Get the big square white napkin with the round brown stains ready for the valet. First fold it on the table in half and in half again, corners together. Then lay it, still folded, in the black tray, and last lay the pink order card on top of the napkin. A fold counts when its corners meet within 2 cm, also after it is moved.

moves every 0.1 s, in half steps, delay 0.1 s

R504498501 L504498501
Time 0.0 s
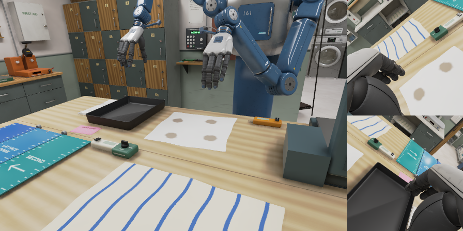C521 R449533559500600500455500411136t521485675i530648677m506649678r482650673l460647646e487389655 L540545479500600499546501589136t521515675i530352677m506351678r482350673l460353646e636563513

hold
Li501500500m501500500r500515502l500503502
R501496501 L501498501i503500500m502500500r501559491l502531509
Li503500500m503500500r502583458l509576494
Lr503568425l510585454
Lr502529436l506552436
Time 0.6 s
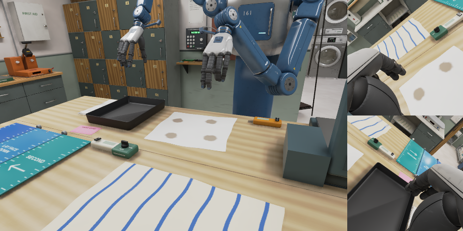C521 R448533559500600500455500411136t521485675i530648677m506649678r482650673l460647646e487389654 L540545479500600499546501589136t521515675i533352677m508351678r484429644l467415649e636563513

Lr501505468l501513452
Ll500498483
Lr501500497l501499496
Ll501500497
Ri501500500m501500500r500485502l500497502 Ll501500497
Ri503500500m502500500r501441491l502469509
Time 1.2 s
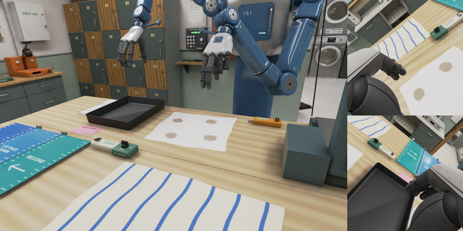C521 R448533559500600500455500411136t521485675i530648677m506649678r482650673l460647646e487389654 L540545479500600499546501589136t521516675i533352677m509351678r486443594l470446588e636563513

Ri503500500m503500500r502417458l509424494 Ll500499498
Rr503432425l510415454
Rr502471436l506448436
Rl501487452
R504498501l500502483
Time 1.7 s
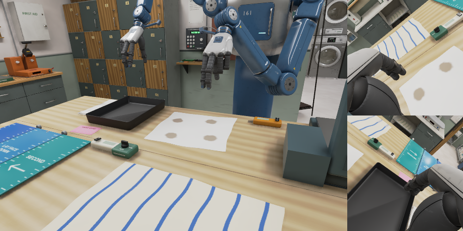C521 R448533559500600500455500411136t521484675i533648677m509649678r485556603l470553607e487389654 L540545479500600499546501589136t521516675i533352677m509351678r486443593l469445585e636563513

Ri501498501r501500497l501502492 Li501502501
R511504491t500504501i501493501m500496500 L504502498t500496501i501507501m500504500
R519514476t500507502i500490501m500493500r500500499 L507508495t500493502i500510501m500507500e513498485
R530530455500498500500t500509501i500490500m500490500 L511518491500498500500t500491501i500510500m500510500e527498470
R539542436t500510501i500491500m500490500 L513526485t500490500i500509499m500510500e536498460
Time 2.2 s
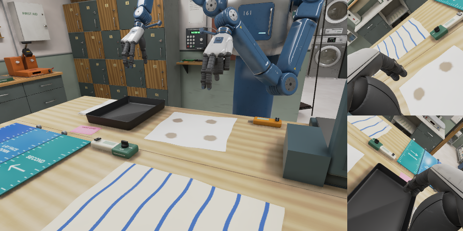C521 R450535557500600500455500411133t521488676i534640678m509645678r486557594l470555585e485391654 L541546479500600499546501589133t521512676i534360678m509355678r486443593l469445585e637563512

R550550424500498500500t500510500i500490500m500490500 L516534482501498501500t500490500i500510500m500511500e542498460
R553552421499496501500t500510500i500490500m500490500 L516534482501496501500t500490500i500510500m500510500e540500471
R550548427t500509500i500490500m500489500 L516530485t500490500i500510500m500510500e529504489
R544540437t500509500i500490500m500489500e442604480 L514526491t500489500i500510500m500510500
R538536443497498500500t500509500i500490500m500489500e450600484 L514522491500498500500t500490500i500510500m500511500
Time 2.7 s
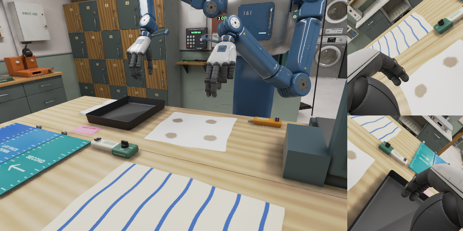C521 R461548537500600501457501410100t522504677i534624678m509628678r486557594l470555585e468410646 L544555474500600500543500590100t522495677i534376678m509372678r486443593l469445585e647563504

R534530450t500509500i500489500m500490500e459590479 L512520492t500490500i500511500m500511500
R531526457497498500500t500509500i500496500m500490500 L510518492t500490500i500505500m500511500
R526522462t500509500i500496500m500495500 L508516491t500492500i500504500m500505500
R525522463t500498500i500499500m500499500e478546464 L510514492499498501500t500497500m500503500
R525522463497498500500t500509499i500492499m500494499r500501498l500500498e483522444 L510514492t500502500i500501500
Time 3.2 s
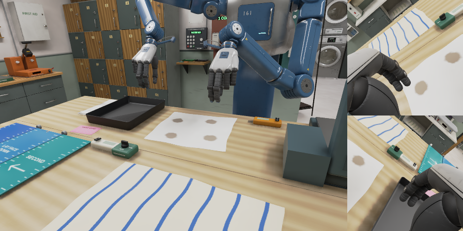C521 R469557524500600501458501409072t522519677i534612678m509612678r486557594l470555585e459430639 L546561472500600500542500591070t522480677i534389678m509388678r486443593l469445585e652565504

R526524459t500501500i500499500m500498500r500500501l501500500e487504426 L510514492500498500500t500496500i500503500m500504500r500500499l501500499
R529526456497498500500t500504500i500501500r500500501l500500501e490496413 L510516492t499500500i501500500m500501500r499500500l501500500
R529528456497498500500l500500501e494492405 L510518492t500497500i500501500m500501500
R533532449e499490388 L511524491500498500500t500500499i500499500m500499500r500500501
R542540439497498500500e506492362 L514534488t500499500
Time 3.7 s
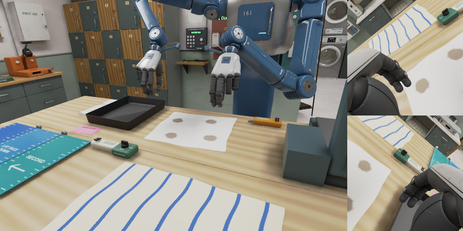C521 R475564513500600501459501409066t522522677i534610678m509610678r486557594l470555585e455430619 L547566469500600500541500591066t521478677i534391678m509391678r486443593l470445585e655566505

R549548428499496501500e511506354 L516544485500498503500i500499500
R553552424e511528369 L517550481500498503500
R546548431e510542393 L516550485
R536536449e508538426 L511536491500498500500
R524520468e505528456 L507522498
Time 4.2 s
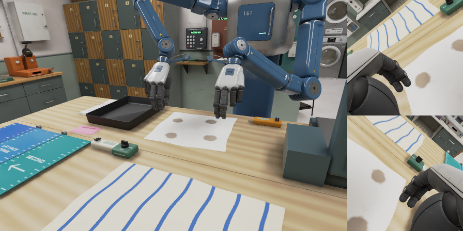C521 R485577495499600501460501408066t522523677i534610678m509610678r486557594l469555585e458432585 L551578465500600500540500592066t521477677i534390678m509390678r486443594l470445585e663569507

R514508488e501516482
Re498508496
hold
hold
hold
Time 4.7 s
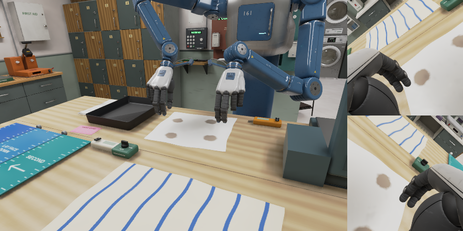C521 R488580490500600500461500408066t522523677i534610678m509610678r486557594l469555585e458436580 L551581465500600500539500592066t521477677i534390678m509390678r486443594l470445585e664569508

hold
R503496500 L504496498
R503494500
hold
hold
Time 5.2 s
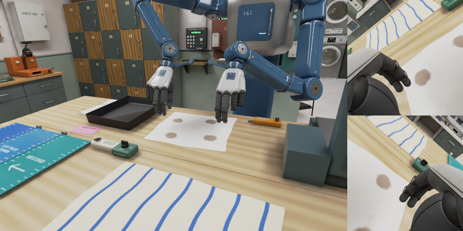C521 R488580490500600500461500408066t522523677i534610678m509610678r486557594l469555585e458436580 L551580464500600500539500592066t521477677i534390678m509390678r486443594l470445585e664569508

hold
R488484516
R473466532
R456448549e493456570
R445440558e497446584
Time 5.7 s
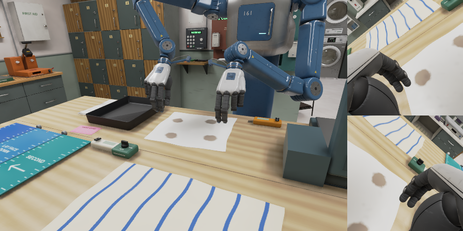C521 R484576494499600500461500408066t522523677i534610678m509610678r486557594l469555585e457433585 L551581464500600500539500592066t521477677i534390678m509390678r486443594l470445585e664569508

R441436562e503442589
R443440559e506450589
R455450546e506466573 L503498500
R470464533503500500500e508474545
R484480518
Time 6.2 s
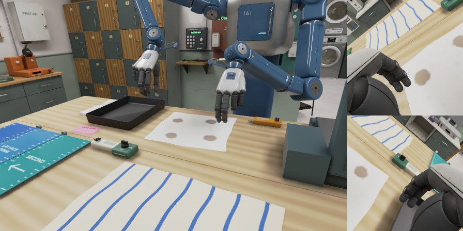C521 R471561509500600499461499408066t522523677i534610678m509610678r486557594l469555585e457423611 L551580464500600500539500592066t521477677i534390678m509390678r486443594l470445585e665569508

hold
R501498501
hold
hold
hold
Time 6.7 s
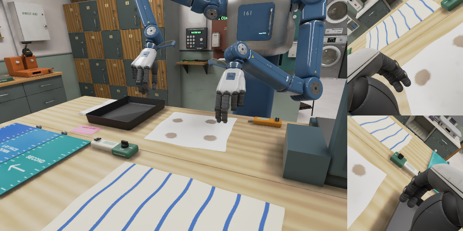C521 R469560510500600500461500408066t522523677i534610678m509610678r486557594l469555585e458420614 L551581464500600500539500592066t521477677i534390678m509390678r486443594l470445585e665569508

R503496503
R503496503
R503496503
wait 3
R500496503
R496496507500502500500
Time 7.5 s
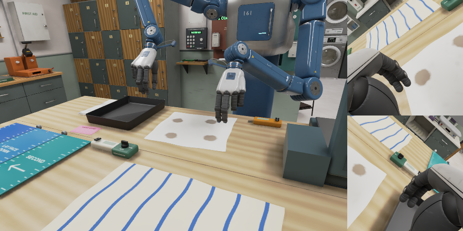C521 R469560510500600500461500408066t522523677i534610678m509610678r486557594l469555585e458420614 L551581464500600500539500592066t521477677i534390678m509390678r486443594l470445585e665569508

R491498510500504500500
R485500516501506499500
R480498519501508499500
R477498522500510497500
R473498527500512497500
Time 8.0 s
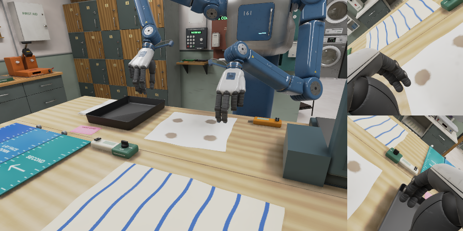C521 R465560514501600500456501410066t522523677i534610678m509610678r486557594l469555585e459420618 L551581464500600500539500592066t521477677i534390678m509390678r486443594l470445585e665569508

R472500531501514499500
R469500534501514499500
R468502536500516497500
R465504538500516497500
R465506541500516497500
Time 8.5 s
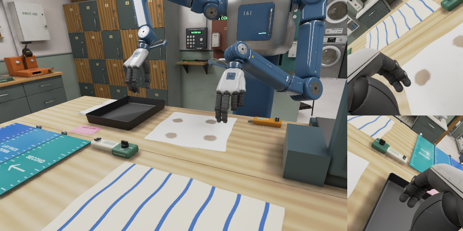C521 R456561522505600499445502417066t522523677i534610678m509610678r486557594l469555585e459422627 L551581464500600500539500592066t521477677i534390678m509390678r486443594l470445585e665569508

R468506541501516496500e500514533
R471508541500516497500e499524537
R474510538501516499500e498530541
R478512536501514499500e498538541
R482512529500512500500e498544544
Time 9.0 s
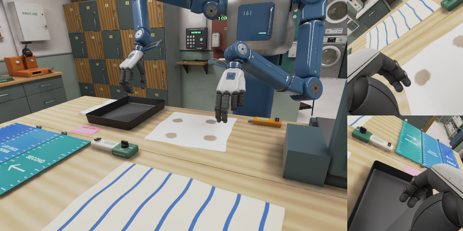C521 R448564533508600498433504426066t522523677i534610678m509610678r486557594l469555585e459427639 L551581464500600500539500592066t521477677i534390678m509390678r486443594l470445585e665569508

R487514523499510501500e497554545
R494516519e498564544
R501516511500504503500e498574541
R506518503e497580536
R511516494500500503500e499590531
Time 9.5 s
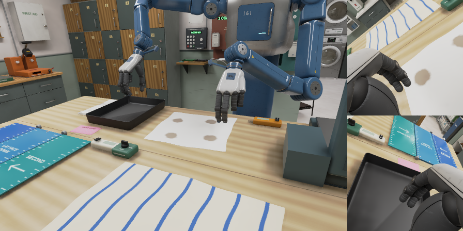C521 R445569537507600496428503430066t522523677i534610678m509610678r486557594l469555585e460441652 L551580464500600500539500592066t521477677i534390678m509390678r486443594l470445585e665569508

R518518486500498503500e500596527
R523516480500496503500e501596523
R527514476500496503500
R531514472500494503500
R535516467501494501500e503596494
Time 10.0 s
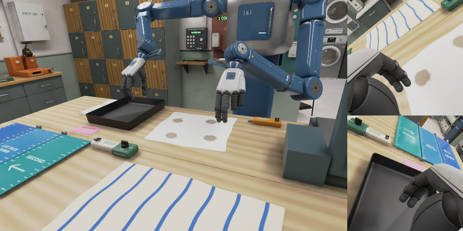C521 R450574532506600497430502429066t522523677i534610678m509610678r486557594l469555585e460462658 L551580464500600500539500592066t521477677i534390678m509390678r486443594l470445585e665569508

R539510463501492501500e504592487
R546506452499490501500e505592480
R549506452499490501500e507592474
R546502452500490503500e506582470
R549498450501488501500e505578464
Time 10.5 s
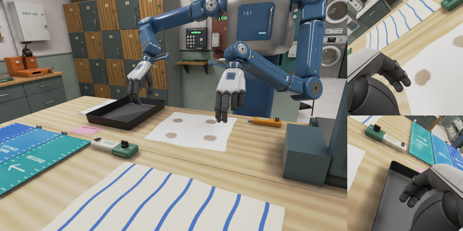C521 R460577521505600498436502423066t522523677i534610678m509610678r486557594l469555585e461485655 L551580464500600500539500592066t521477677i534390678m509390678r486443594l470445585e665569508

R550494448500486500500e506570457
R550494451499488501500e506562457
R549492452500488503500
R547488454500488503500
R546484455499488501500
